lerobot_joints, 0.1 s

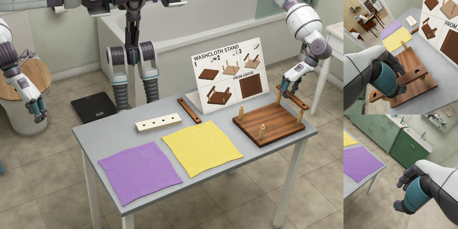R joints 78 94 -64 107 99 -52 -12, 578 -554 1119, 0 1 -100, 92 39 0, 40, tips 21 28 153, 34 88 155, 9 89 154. L joints 99 81 -104 79 133 -70 -97, 552 620 949, 0 -1 -100, -19 98 -1, 23, tips 21 -34 153, 34 -77 155, 9 -78 154. Torso joints 530. Base. Camera 1981 -495 2221, -72 26 -64, 32 95 2
{"right_j1.pos": 78.0, "right_j2.pos": 93.7, "right_j3.pos": -64.2, "right_j4.pos": 107.1, "right_j5.pos": 98.6, "right_j6.pos": -51.7, "right_j7.pos": -11.8, "right_grip.pos": 33, "right_thumb_x.pos": 21.4, "right_thumb_y.pos": 28.0, "right_thumb_z.pos": 153.2, "right_index_x.pos": 33.6, "right_index_y.pos": 87.8, "right_index_z.pos": 154.7, "right_middle_x.pos": 8.9, "right_middle_y.pos": 88.7, "right_middle_z.pos": 154.1, "left_j1.pos": 98.8, "left_j2.pos": 81.4, "left_j3.pos": -104.0, "left_j4.pos": 78.5, "left_j5.pos": 133.2, "left_j6.pos": -69.6, "left_j7.pos": -97.0, "left_grip.pos": 19, "left_thumb_x.pos": 20.7, "left_thumb_y.pos": -34.4, "left_thumb_z.pos": 153.0, "left_index_x.pos": 33.5, "left_index_y.pos": -77.3, "left_index_z.pos": 154.6, "left_middle_x.pos": 8.6, "left_middle_y.pos": -77.9, "left_middle_z.pos": 153.7, "t1.pos": 530.0, "forward.pos": 0.0, "left.pos": 0.0, "turn_left.pos": 0.0}

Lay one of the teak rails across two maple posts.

{"right_j1.pos": 78.0, "right_j2.pos": 93.6, "right_j3.pos": -64.2, "right_j4.pos": 107.1, "right_j5.pos": 98.6, "right_j6.pos": -51.7, "right_j7.pos": -11.8, "right_grip.pos": 33, "right_thumb_x.pos": 21.5, "right_thumb_y.pos": 27.8, "right_thumb_z.pos": 153.2, "right_index_x.pos": 33.8, "right_index_y.pos": 88.0, "right_index_z.pos": 153.9, "right_middle_x.pos": 9.7, "right_middle_y.pos": 88.6, "right_middle_z.pos": 154.5, "left_j1.pos": 98.6, "left_j2.pos": 81.4, "left_j3.pos": -104.0, "left_j4.pos": 78.5, "left_j5.pos": 133.1, "left_j6.pos": -69.4, "left_j7.pos": -97.0, "left_grip.pos": 7, "left_thumb_x.pos": 22.8, "left_thumb_y.pos": -51.6, "left_thumb_z.pos": 148.0, "left_index_x.pos": 32.1, "left_index_y.pos": -67.4, "left_index_z.pos": 151.7, "left_middle_x.pos": 8.4, "left_middle_y.pos": -70.6, "left_middle_z.pos": 150.7, "t1.pos": 530.0, "forward.pos": 0.1, "left.pos": 0.1, "turn_left.pos": 0.0}
